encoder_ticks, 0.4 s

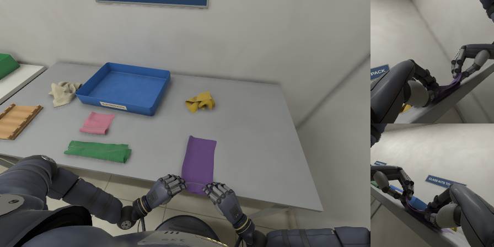R joints 32 46 -117 104 -111 -69 141, 288 -42 29, 57 70 -43, 30 31 90, 0, tips 16 40 125, 23 52 126, 4 50 126, -13 47 122, -27 49 110. L joints 34 46 -121 104 -110 -72 141, 284 50 31, 58 -69 -43, -31 30 -90, 0, tips 16 -42 123, 22 -55 125, 4 -54 125, -13 -50 122, -27 -52 109. Torso joints 787. Base. Head 10 52. Camera 124 13 642, 60 11 -79, 17 -98 0
2408,2568,720,3227,781,1268,3656,0,16,40,125,23,52,126,4,50,126,-13,47,122,-27,49,110,2434,2569,674,3231,795,1233,3650,0,16,-42,123,22,-55,125,4,-54,125,-13,-50,122,-27,-52,109,787,0,0,2048,2162,2641

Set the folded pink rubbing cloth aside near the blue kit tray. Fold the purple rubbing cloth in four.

2450,2630,751,3364,920,1388,3609,0,17,60,117,20,39,121,5,46,124,-13,47,122,-27,49,110,2487,2633,699,3367,922,1353,3615,0,17,-54,118,21,-46,121,4,-50,123,-13,-50,122,-27,-52,109,787,0,0,2048,2163,2640
